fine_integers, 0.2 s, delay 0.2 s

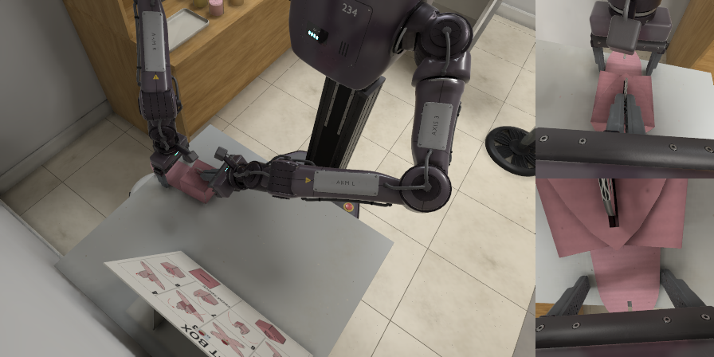R 502 -213 12, -1 0 -100, 98 21 -1, 96. L 478 -98 83, 16 -77 -61, -98 -21 0, 2. Base. Camera 801 341 938, -43 -31 -85, -65 76 6
50192,-21340,1222,-19726,-24391,50,9586,47801,-9825,8305,18741,-15148,9190,215,0,0,0

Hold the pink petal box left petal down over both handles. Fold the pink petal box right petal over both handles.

50175,-21320,846,-19731,-24399,25,8093,47803,-9813,8224,18756,-15180,9193,0,-1,14,1
